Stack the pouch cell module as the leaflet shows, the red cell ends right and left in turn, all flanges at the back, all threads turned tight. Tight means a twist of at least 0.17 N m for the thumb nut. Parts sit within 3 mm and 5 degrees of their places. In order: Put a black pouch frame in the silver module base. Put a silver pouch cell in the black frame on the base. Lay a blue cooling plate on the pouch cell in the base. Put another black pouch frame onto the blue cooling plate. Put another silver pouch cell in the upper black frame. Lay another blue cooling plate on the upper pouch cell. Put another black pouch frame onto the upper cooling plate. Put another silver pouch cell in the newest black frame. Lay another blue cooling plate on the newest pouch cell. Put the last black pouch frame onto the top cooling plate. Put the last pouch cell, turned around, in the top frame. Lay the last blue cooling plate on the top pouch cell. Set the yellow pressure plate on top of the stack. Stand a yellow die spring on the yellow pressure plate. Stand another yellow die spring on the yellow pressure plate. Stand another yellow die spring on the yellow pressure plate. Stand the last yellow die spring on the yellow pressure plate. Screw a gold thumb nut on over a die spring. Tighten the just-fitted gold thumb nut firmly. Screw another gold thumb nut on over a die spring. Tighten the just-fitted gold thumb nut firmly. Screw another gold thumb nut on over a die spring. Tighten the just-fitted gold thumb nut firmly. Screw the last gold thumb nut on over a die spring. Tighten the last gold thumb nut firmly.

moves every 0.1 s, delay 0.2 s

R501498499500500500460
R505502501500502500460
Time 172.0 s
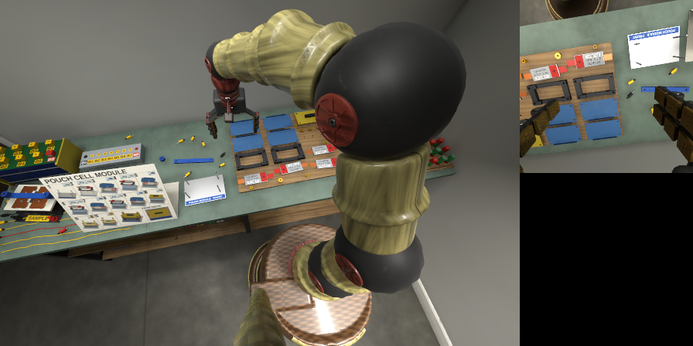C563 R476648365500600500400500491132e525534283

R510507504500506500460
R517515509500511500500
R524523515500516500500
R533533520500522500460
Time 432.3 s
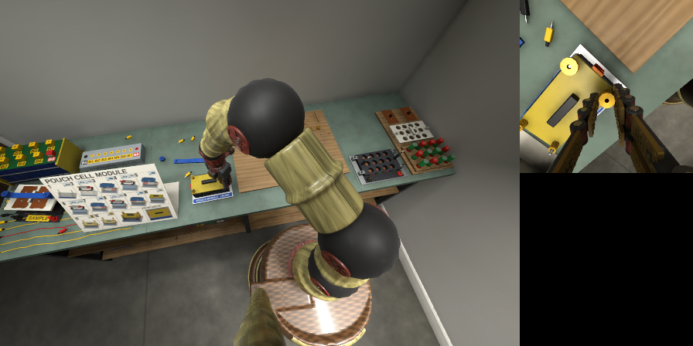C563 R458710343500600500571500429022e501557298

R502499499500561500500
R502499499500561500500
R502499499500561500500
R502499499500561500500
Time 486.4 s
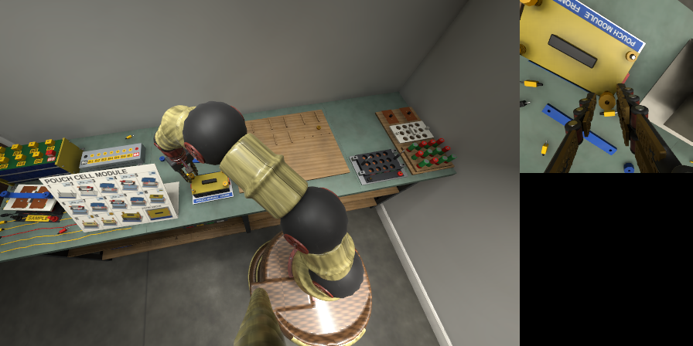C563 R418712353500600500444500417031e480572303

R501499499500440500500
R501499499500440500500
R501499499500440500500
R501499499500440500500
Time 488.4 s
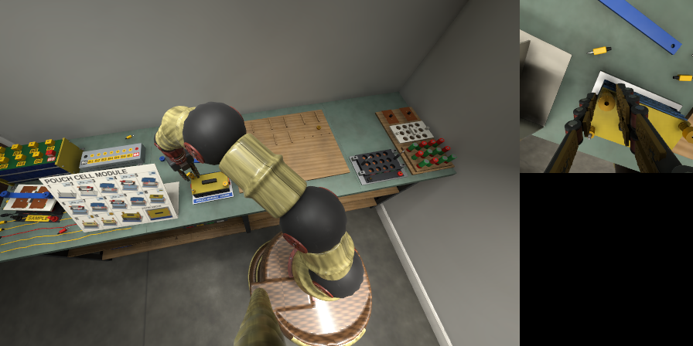C563 R418712353500600500579500561031e479573304

hold
hold
hold
hold
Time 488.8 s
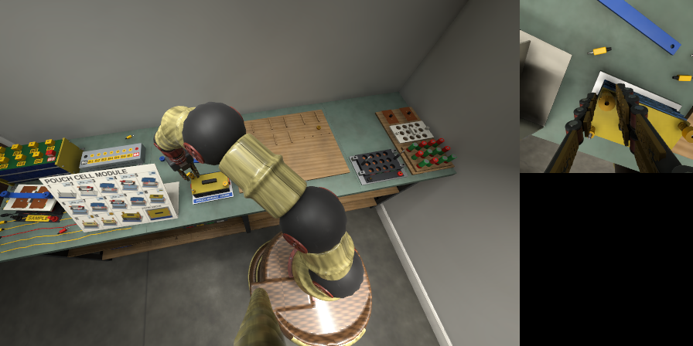C563 R418712353500600500579500561025e479573304

R501498498500500500492
hold
hold
R501498498500504500504
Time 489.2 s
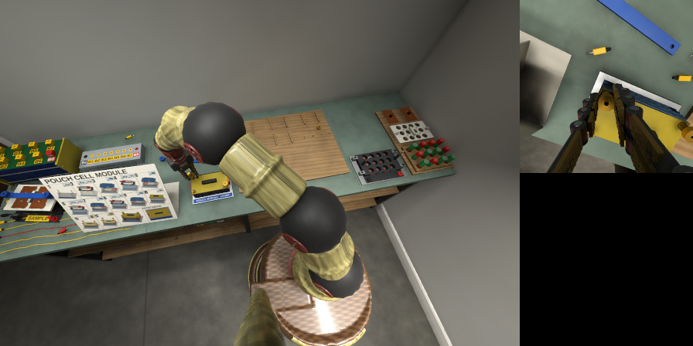C563 R418712353500600500579500561022e479573303

R501498498500524500500
R501498498500546500500
R501498498500558500500
R501498498500560500500
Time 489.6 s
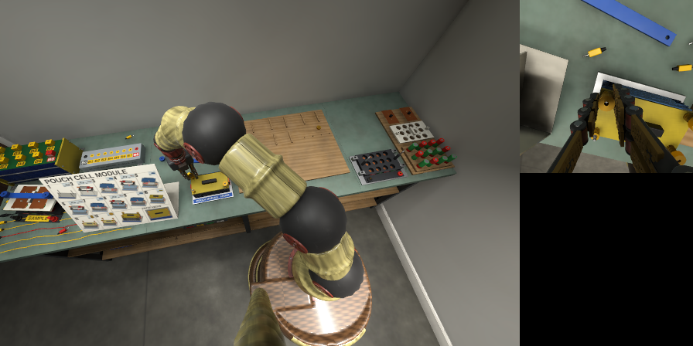C563 R418712353500600500595500532021e479573303

R501498498500561500500
R501498498500561500500
R500498498500561500500
R500498498500561500500
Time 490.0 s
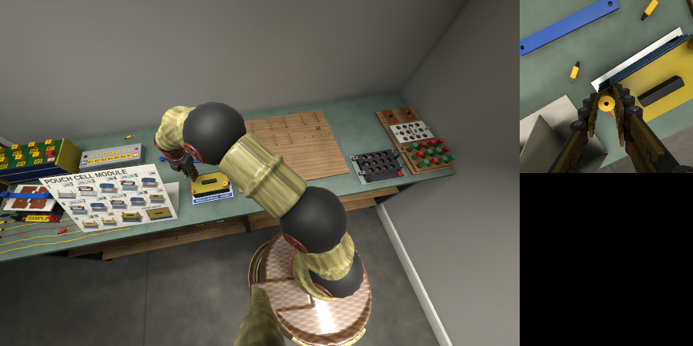C563 R418712353500600500586500449021e479573303

R500498498500561500500
R500498499500560500500
R500498499500560500500
R500498499500561500500
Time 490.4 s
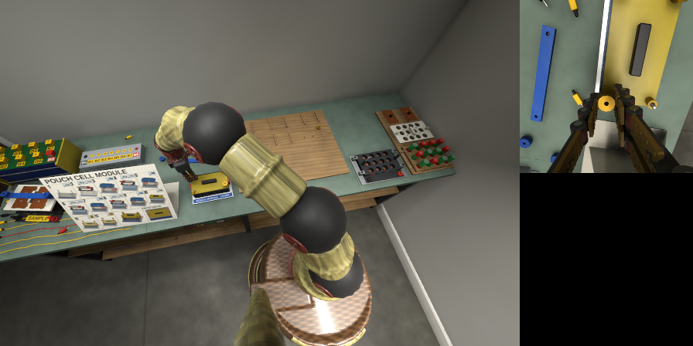C563 R418712353500600500516500401021e479573303

R500498499500561500500
R500498499500561501500
R500498499500561501500
R500498500500561500500
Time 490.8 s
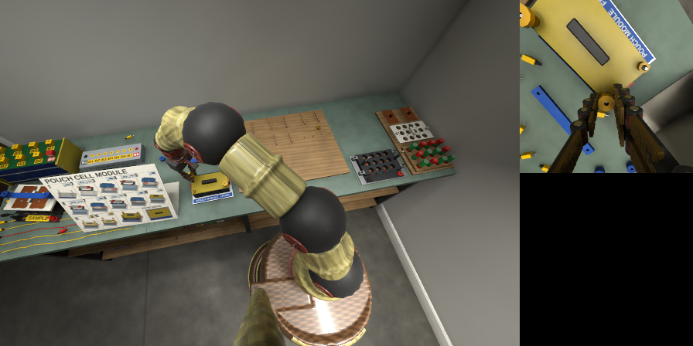C563 R418712353500600500435500424021e479573304

R500498500500560500500
R500498500500560500500
R500498500501560500500
R500498500501556500510
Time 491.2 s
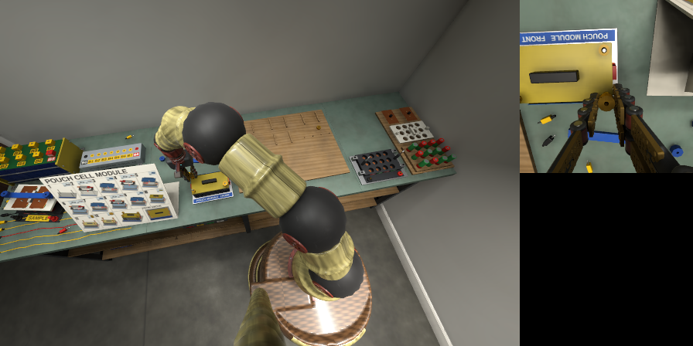C563 R418713353500600500400500501021e479573304

R501498500500536500509
R501498500500514501500
hold
hold
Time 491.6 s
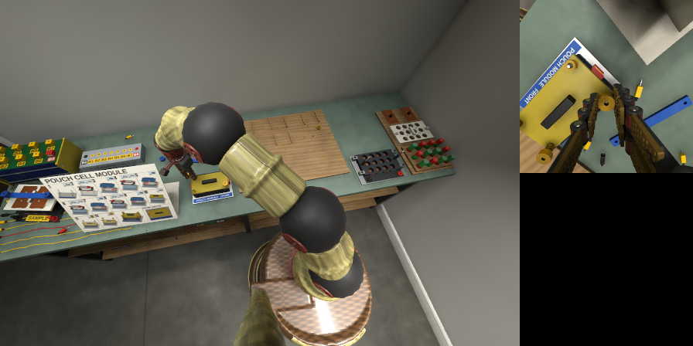C563 R418713353500600500415500552022e479573304

hold
R501498499500496500500
R501498499500476500500
R501498499500454500500
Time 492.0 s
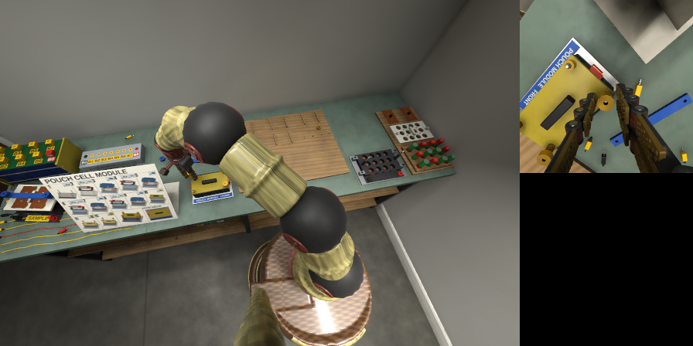C563 R418713353500600500414500550031e479573304

R501498499501442500500
R501498499501440500500
R502498499500440500500
R502498499500440500500
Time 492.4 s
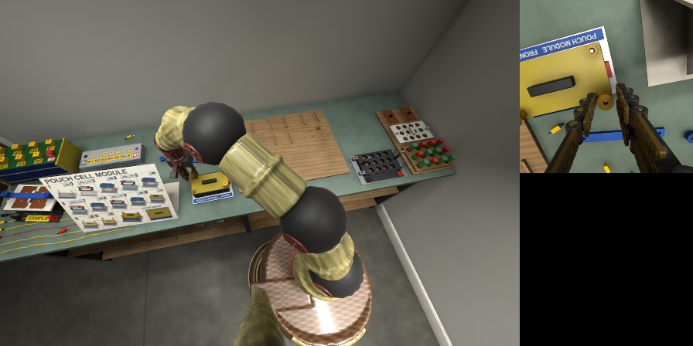C563 R418713353500600500402500478031e479573304

R501498499500440500500
R501498499500440500500
R501498499500440500500
R501498499500440500500
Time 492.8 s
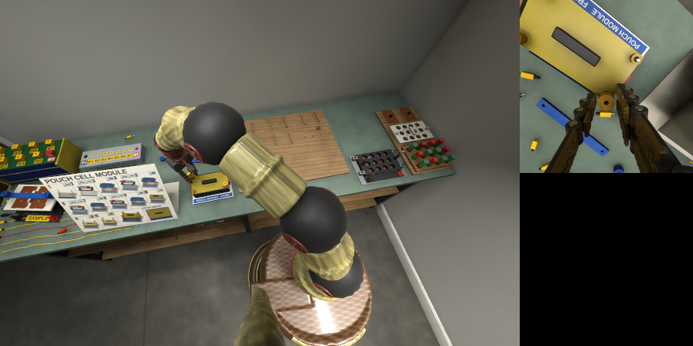C563 R418712353500600500453500411031e479573304

R501498499500440500500
R501498499500440500500
R501498499500440501500
R501498499500440501500
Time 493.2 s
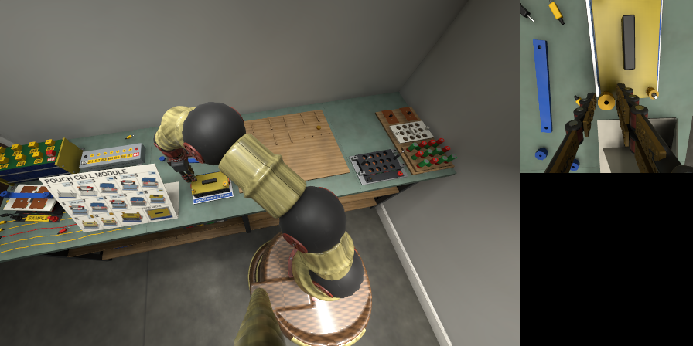C563 R418712353500600500538500407031e479573304

R501498499501440500500
R501498499501440500500
R501498499500440500500
R501498499500440500500
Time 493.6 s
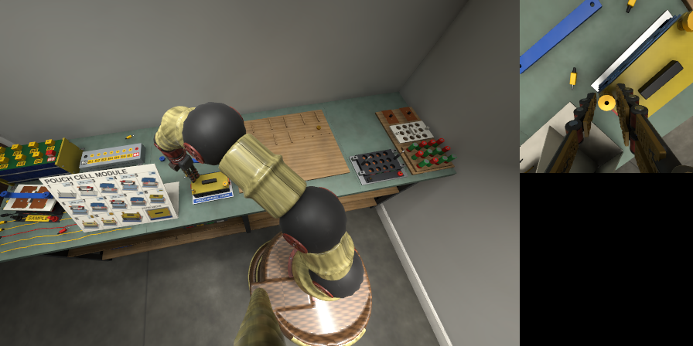C563 R418712353500600500595500469031e479573304

R501498499500440500500
R501498499500444501500
R501498499500464501500
R502498499500486500500
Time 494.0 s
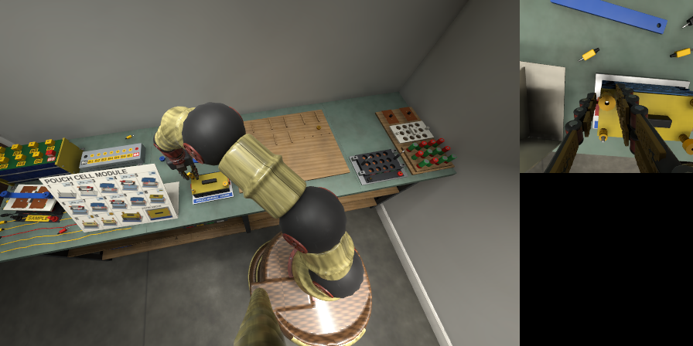C563 R418712353500600500586500551031e479573304

hold
hold
R501498499500501500486
hold
hold
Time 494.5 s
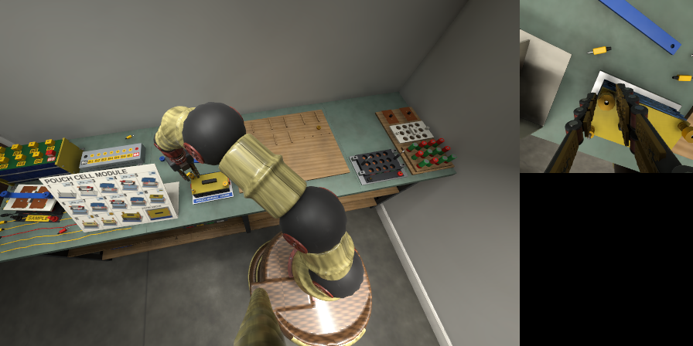C563 R418712353500600500579500561031e479573304

hold
hold
hold
hold
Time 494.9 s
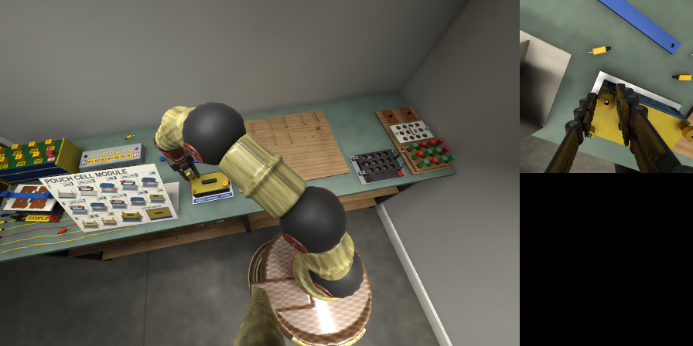C563 R418712353500600500580500561027e479573304

hold
hold
R501498500500500500493
R501498500500503500500
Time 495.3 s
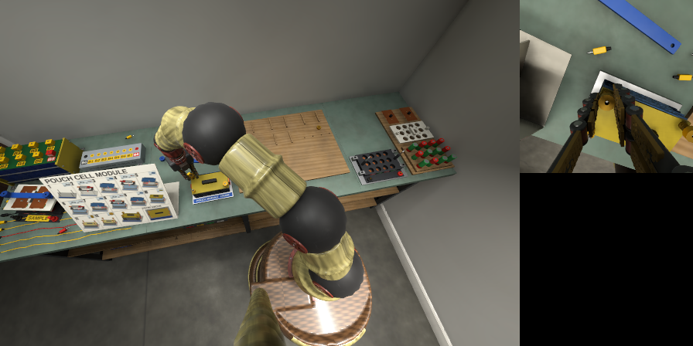C563 R418712353500600500580500561022e479573304

R501498500500524500500
R501498499501546500500
R501498499501558500500
R501498499500560500500
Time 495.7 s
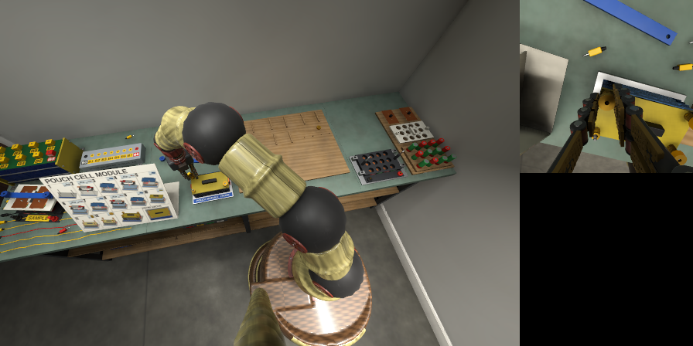C563 R418713353500600500595500532021e479573304

R501498499500560500500
R501498499500560500500
R501498499500560500500
R501498499500560500500
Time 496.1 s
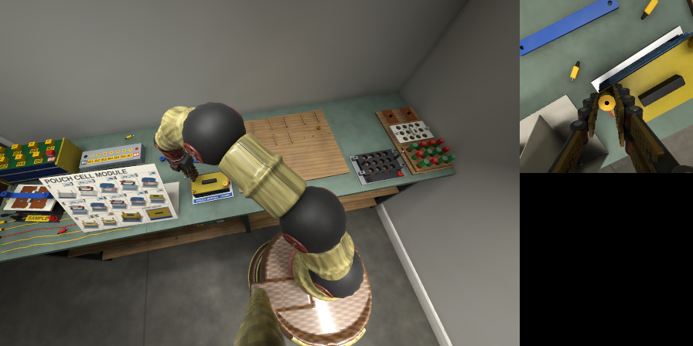C563 R418713353500600500585500448021e479573304

R501498499500560500500
R501498499500560500500
R501498498500560500500
R501498498500560500500
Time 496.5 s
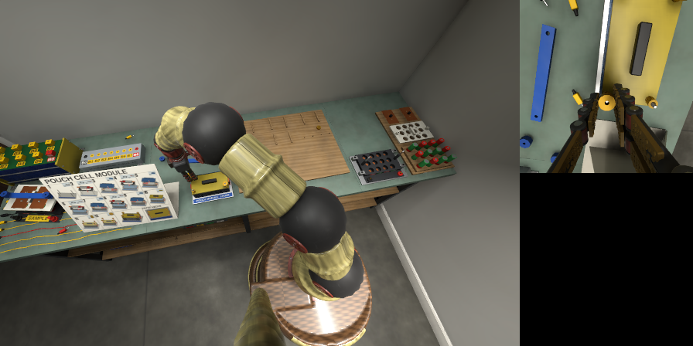C563 R418713353500600500516500401021e479573304

R501498498500560500500
R500498498500560500500
R500498498500560500500
R500498499500560500500
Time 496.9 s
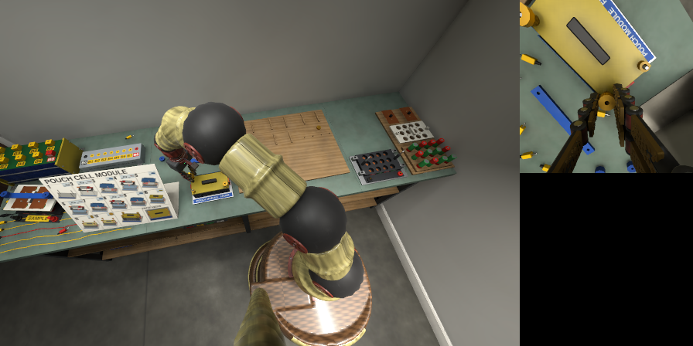C563 R418713353500600500435500424021e479573303

R500498499500561500500
R500498499500561500500
R500498499500560500500
R500498499500556500510
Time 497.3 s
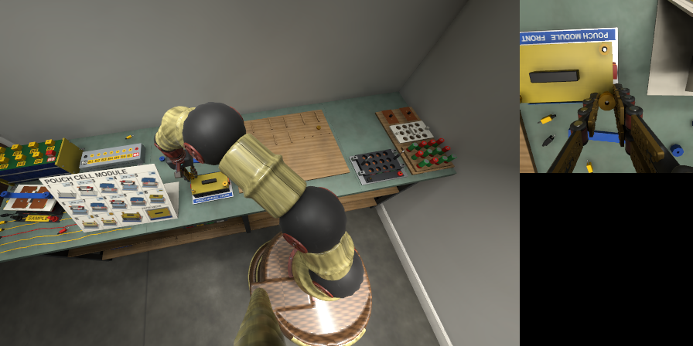C563 R418713353500600500400500501021e479573304

R500498499500536500500
R500498499500514500500
hold
hold
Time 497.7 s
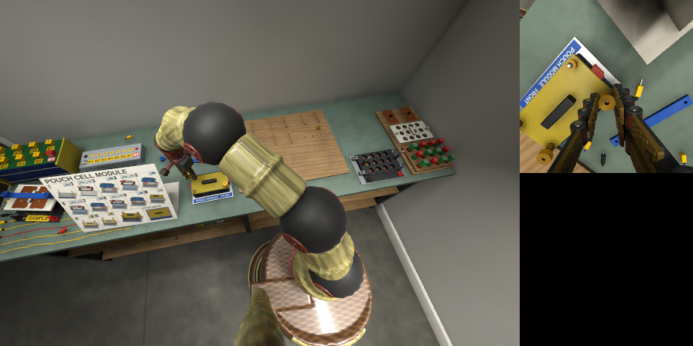C563 R418713353500600500415500553021e479573304

hold
hold
hold
R501498499500496500500
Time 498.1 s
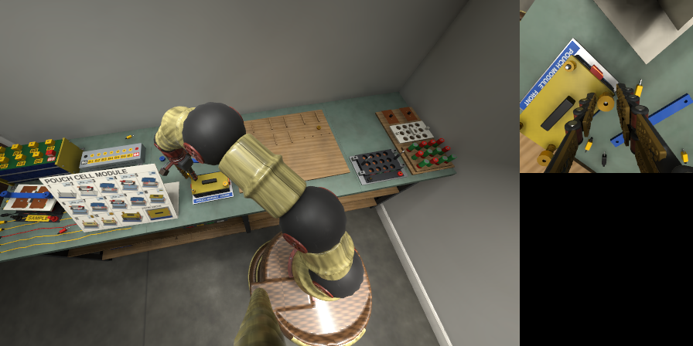C563 R418713353500600500415500552032e479573304

R501498499500476500500
R501498499500454500500
R501498499501442500500
R501498499500440501500
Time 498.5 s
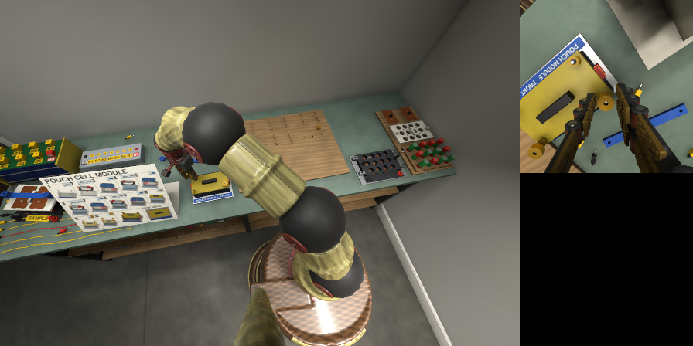C563 R418713353500600500402500522032e479573304

R501498499500440500500
R502498500500440500500
R501498499500440500500
R501498499500440500500
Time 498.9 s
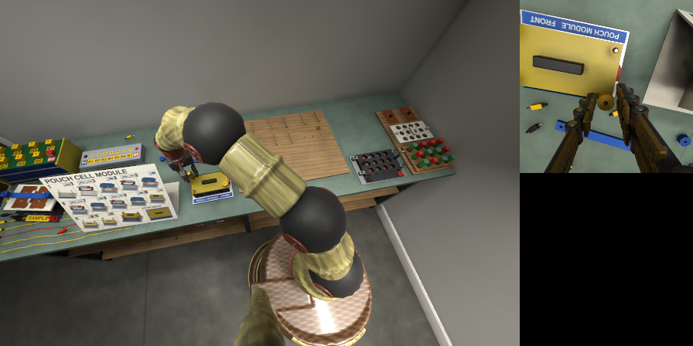C563 R418713353500600500420500439032e479573304

R501498499500440500500
R501498499500440500500
R501498499500440501500
R501498499500440501500
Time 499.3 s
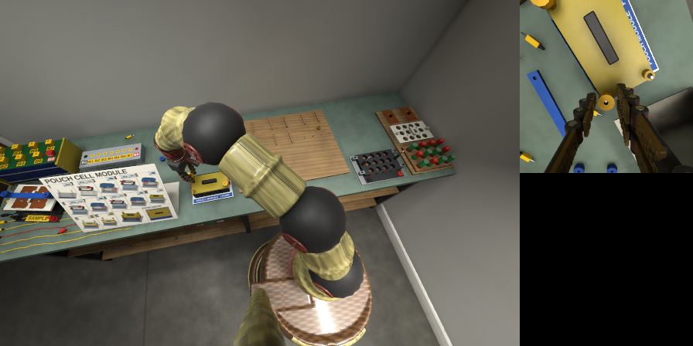C563 R418713353500600500495500400032e479573304

R502498499500440500500
R501498500501440500500
R501498499501440500500
R501498499500440500500
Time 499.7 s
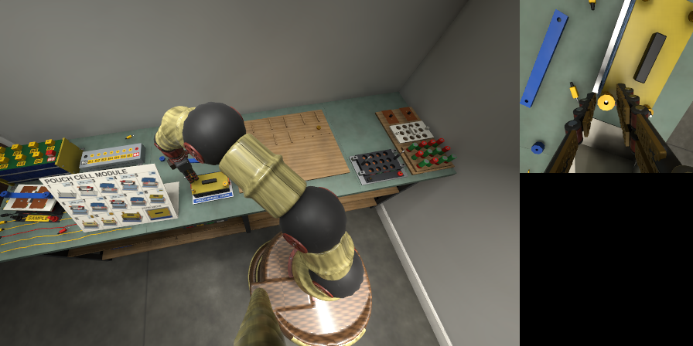C563 R418713353500600500573500432032e479573304

R501498499500440500500
R501498499500440500500
R501498499500440500500
R501498499500444501500
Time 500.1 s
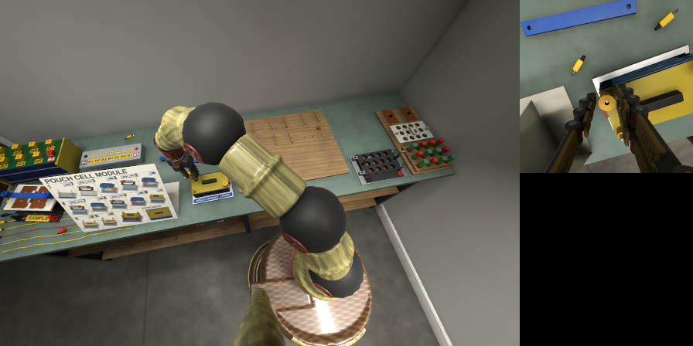C563 R418713353500600500599500512032e479573304

R501498499500464501500
R502498499500486500500
hold
hold
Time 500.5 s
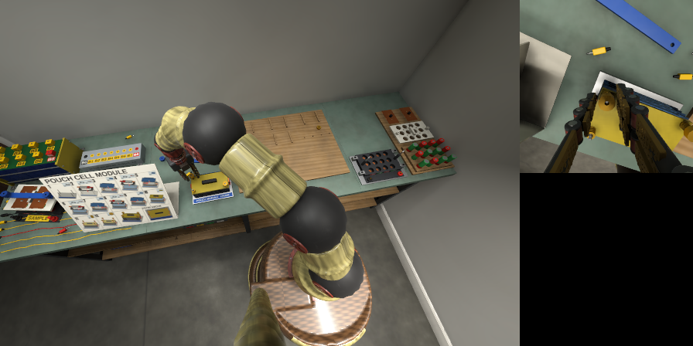C563 R418713353500600500579500561032e479573304

R501498499500500500485
hold
hold
hold
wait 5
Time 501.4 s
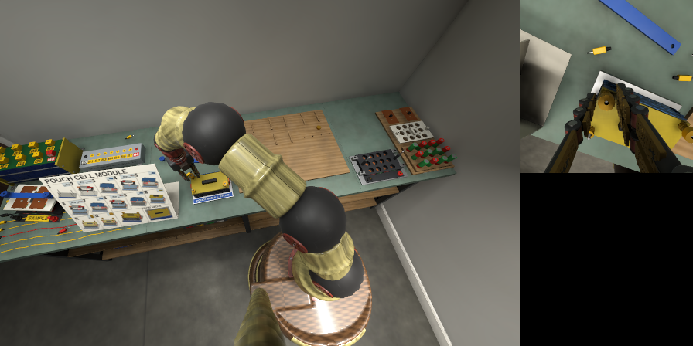C563 R418713353500600500579500561031e479573304

hold
R501498499
R501498499500500500492
R501498499500504500500
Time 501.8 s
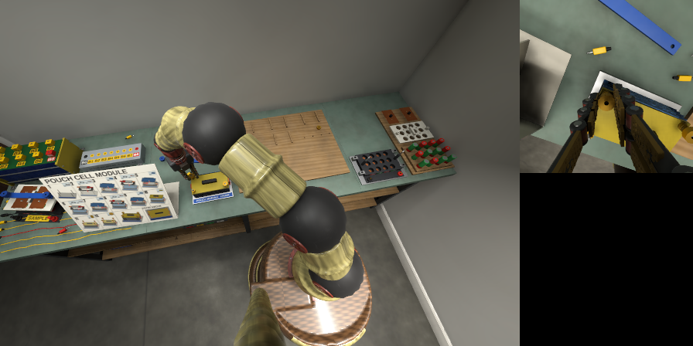C563 R418713353500600500579500561022e479573304

R501498499500525500504
R501498499500546500500
R501498499500557500500
R501498499500560500500
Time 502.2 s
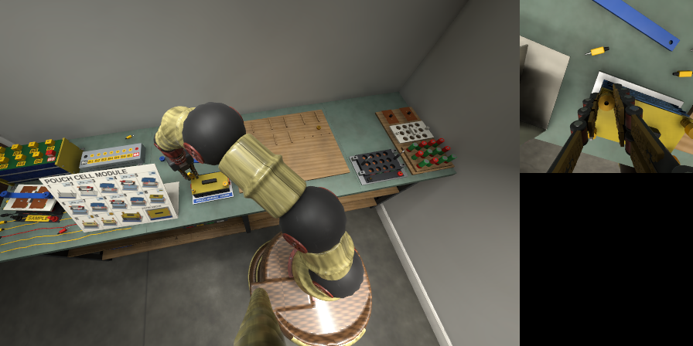C563 R418713353500600500591500541021e479573304

R501498499500560500500
R501498499500560500500
R501498499500560500500
R501498499500560500500
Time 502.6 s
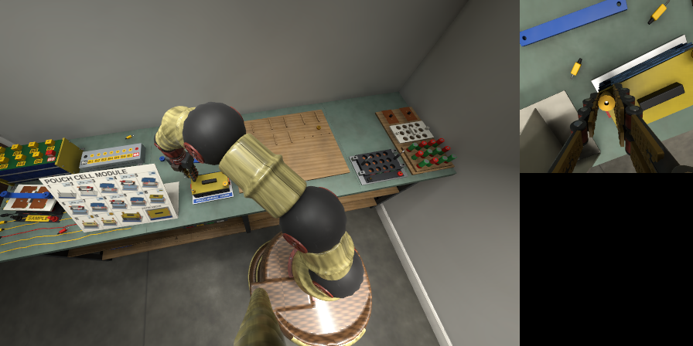C563 R418713353500600500591500458021e479573304

R500498499500560500500
R500498499500560500500
R500498499500560500500
R500498499500561500500
